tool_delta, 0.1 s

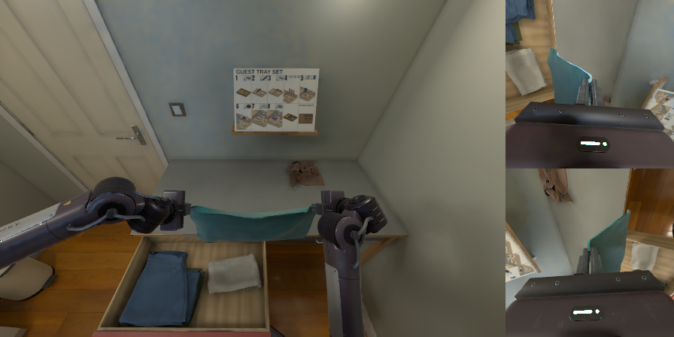R 221 502 337, -17 78 60, 0 61 -79, 3. L -229 502 338, 3 79 62, 0 -62 79, 4. Base. Head 0 43. Camera 1631, 0 68 73, 100 0 0

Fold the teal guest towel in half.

R500501501500500500497 L500500501500500500496 B500500500
